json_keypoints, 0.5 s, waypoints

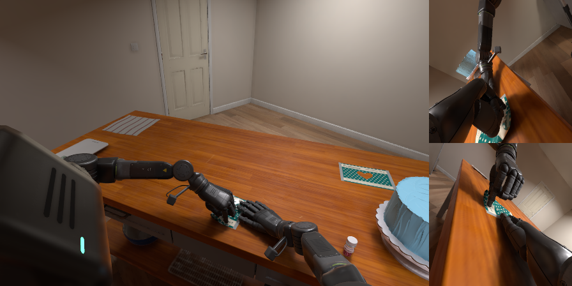R 541 198 849, 5 40 -92, 6 91 40, 29, tips 56 104 74, 27 144 97, 5 153 102, -18 145 97, -40 123 85. L 458 259 913, 28 -16 -95, -30 92 -25, 0, tips 21 -44 81, 17 -48 124, 6 -43 74, -10 -40 66, -22 -38 60. Camera 95 -162 1513, 53 70 -48, 79 -61 -2
{"right": {"points": [534.9, 150.8, 959.2, 539.6, 175.7, 839.4, 542.7, 220.9, 859.0], "thumb": [55.8, 103.7, 74.1], "index": [26.9, 143.5, 97.1], "middle": [5.0, 152.7, 101.9], "ring": [-17.8, 144.6, 97.5], "little": [-39.6, 123.3, 84.8]}, "left": {"points": [424.6, 278.6, 1026.2, 455.3, 268.5, 910.2, 461.3, 250.1, 915.1], "thumb": [20.7, -44.0, 80.5], "index": [17.2, -47.6, 124.5], "middle": [6.1, -43.4, 74.0], "ring": [-9.8, -39.9, 66.3], "little": [-22.3, -38.3, 59.6]}}

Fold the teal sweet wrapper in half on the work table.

{"right": {"points": [536.2, 148.0, 988.6, 540.6, 172.1, 868.6, 544.0, 217.4, 887.9], "index": [26.8, 143.2, 96.6], "middle": [3.5, 152.5, 103.0], "ring": [-17.8, 144.4, 97.7], "little": [-39.7, 123.3, 84.7]}, "left": {"points": [425.5, 279.9, 1045.0, 455.7, 270.3, 928.8, 461.8, 251.8, 933.6], "thumb": [21.2, -44.3, 80.5], "index": [17.1, -48.2, 125.0], "middle": [5.9, -42.7, 74.6], "ring": [-9.8, -39.9, 66.2], "little": [-22.4, -38.3, 60.3]}}
